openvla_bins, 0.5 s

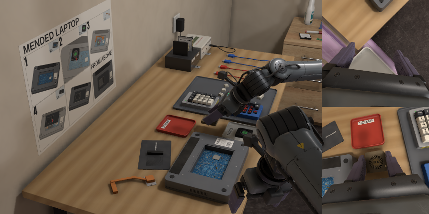R 170 32 1425, -62 51 59, 38 -47 80, 49. L 215 220 957, -11 64 76, 97 -10 22, 94. Camera 797, 0 -87 -50

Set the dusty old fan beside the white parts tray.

129 149 148 128 128 127 165 128 128 128 128 128 128 255
